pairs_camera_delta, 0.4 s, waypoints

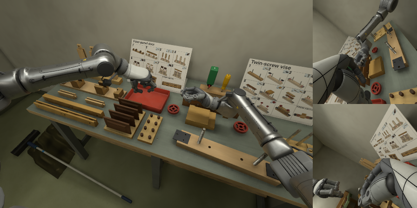R 122 -40 721, -95 12 -30, -30 -66 69, 0, tips 19 47 122, 19 61 124, 7 48 70, -11 46 62. L -50 -56 684, 14 54 83, -99 12 8, 9, tips 17 -33 123, 18 -69 124, 7 -47 80, -11 -43 71. Base. Head 11 46. Camera 1508, 0 -69 -72

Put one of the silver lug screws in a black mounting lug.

R: position x=+0 y=+0 z=+0 thumb thumb_x=+0 thumb_y=+6 thumb_z=-3 index index_x=+1 index_y=-4 index_z=-1 middle middle_x=+0 middle_y=+0 middle_z=+0 ring ring_x=+0 ring_y=+0 ring_z=+0 | L: position x=+48 y=-4 z=+26 rotation rx=+7.5 ry=+17.3 rz=+17.1 grip=-1 thumb thumb_x=+0 thumb_y=+0 thumb_z=+0 index index_x=+0 index_y=+0 index_z=+0 middle middle_x=+0 middle_y=+0 middle_z=+0 ring ring_x=+0 ring_y=+0 ring_z=-1 | base forward=+0 left=+0 turn_left=+0.0
